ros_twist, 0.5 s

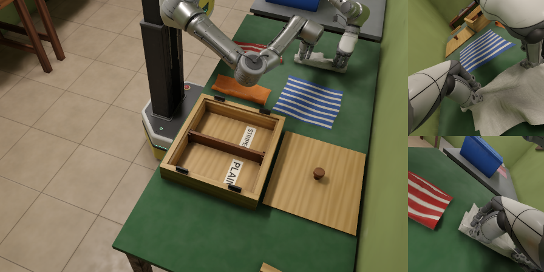R 595 43 43, 0 0 -100, -1 100 0, 0, tips 17 42 133, 24 62 134, 7 53 136, -11 52 131. L 754 43 44, 0 0 -100, 0 100 0, 0, tips 16 -38 135, 26 -53 135, 6 -53 136, -11 -51 132. Base. Camera 640 -1365 1064, -22 59 -77, 93 37 1

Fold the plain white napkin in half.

right_twist: {linear: {x: -0.001, y: -0.059, z: -0.033}, angular: {x: 0.00, y: 0.00, z: 0.00}}
right_gripper: {position: 0.000}
right_thumb: {thumb_x: 0.000, thumb_y: 0.000, thumb_z: 0.000}
right_index: {index_x: 0.000, index_y: 0.000, index_z: 0.000}
right_middle: {middle_x: 0.000, middle_y: 0.000, middle_z: 0.000}
right_ring: {ring_x: 0.000, ring_y: 0.000, ring_z: 0.000}
left_twist: {linear: {x: 0.001, y: -0.058, z: -0.034}, angular: {x: 0.00, y: 0.00, z: 0.00}}
left_gripper: {position: 0.000}
left_thumb: {thumb_x: 0.000, thumb_y: 0.000, thumb_z: 0.000}
left_index: {index_x: 0.000, index_y: 0.000, index_z: 0.000}
left_middle: {middle_x: 0.000, middle_y: 0.000, middle_z: 0.000}
left_ring: {ring_x: 0.000, ring_y: 0.000, ring_z: 0.000}
cmd_vel: {linear: {x: 0.000, y: 0.000}, angular: {z: 0.000}}
